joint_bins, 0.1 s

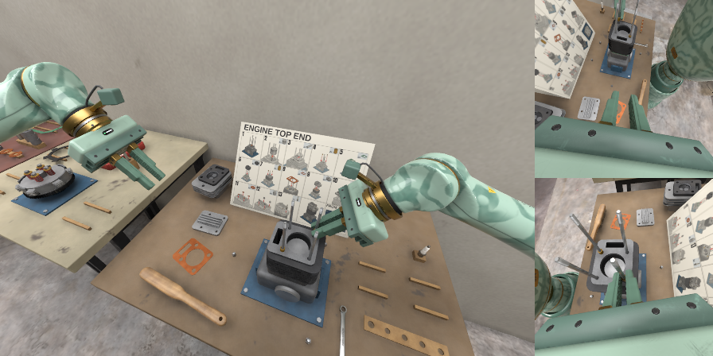R joints 63 55 -54 126 -112 76 -44, 426 -108 207, 9 67 -74, 99 -11 2, 9. L joints 96 58 -74 92 -87 109 -107, 480 230 302, -22 -63 -74, -94 33 0, 19. Torso joints 265. Base. Head 0 41. Camera 181 0 568, 75 0 -66, 0 -100 0

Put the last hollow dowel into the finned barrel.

128 128 128 128 128 128 128 0 128 128 128 128 128 128 128 44 128 128 128 128 128 128
